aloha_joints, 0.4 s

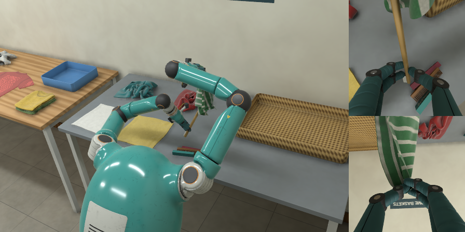R joints 158 51 -75 100 67 -94 -10, 565 -12 413, 91 0 -42, 0 100 0, 0, tips 0 -2 142, 12 2 143, -12 7 145. L joints 99 51 -40 122 -110 98 -40, 506 40 91, 40 -27 -87, -56 -83 0, 5, tips 0 11 143, 12 -12 146, -12 -12 146. Torso joints 332. Base. Camera -714 -715 1153, 68 47 -56, 50 -86 -10
[1.732, 0.886, -0.703, 2.130, -1.917, 1.716, -0.705, 0.04, 0.000, 0.011, 0.143, 0.012, -0.012, 0.146, -0.012, -0.012, 0.146, 2.765, 0.891, -1.306, 1.752, 1.167, -1.648, -0.176, 0.00, 0.000, -0.002, 0.142, 0.012, 0.002, 0.143, -0.012, 0.007, 0.145, 0.332, 0.000, 0.000, 0.000]

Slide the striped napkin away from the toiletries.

[1.843, 0.918, -0.818, 1.963, -1.704, 1.765, -0.779, 0.00, 0.000, 0.006, 0.142, 0.012, -0.007, 0.144, -0.012, -0.007, 0.144, 2.765, 0.891, -1.306, 1.751, 1.167, -1.648, -0.177, 0.00, 0.000, 0.014, 0.132, 0.012, -0.009, 0.137, -0.012, -0.009, 0.137, 0.332, 0.000, 0.000, 0.000]
